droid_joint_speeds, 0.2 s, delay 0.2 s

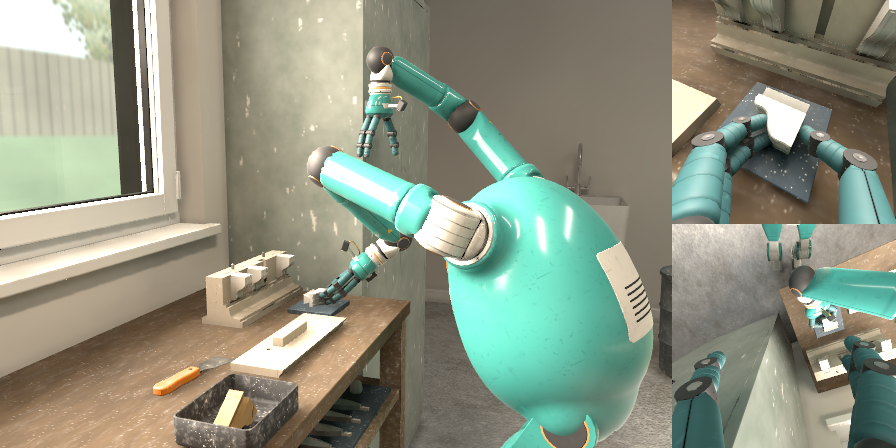R joints 154 47 -79 70 127 -115 -24, 436 -55 398, 0 0 -100, 0 100 0, 126, tips 0 -75 146, 12 74 147, -12 74 147. L joints 134 33 -113 120 -110 96 66, 480 115 35, 60 50 -63, 64 -77 0, 30, tips 0 24 146, 12 -24 147, -12 -22 147. Torso joints 403. Base. Camera -485 1278 448, 62 -77 -15, -78 -63 0

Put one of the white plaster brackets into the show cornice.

[0.00, 0.00, 0.00, 0.00, 0.00, 0.00, 0.00, 0.00, 0.000, 0.000, 0.000, 0.000, 0.000, 0.000, 0.000, 0.000, 0.000, 0.00, 0.00, 0.00, 0.00, 0.00, 0.00, 0.00, 0.91, 0.000, -0.055, -0.020, 0.000, 0.042, -0.013, 0.000, 0.037, -0.016, 0.000, 0.000, 0.000, 0.00]
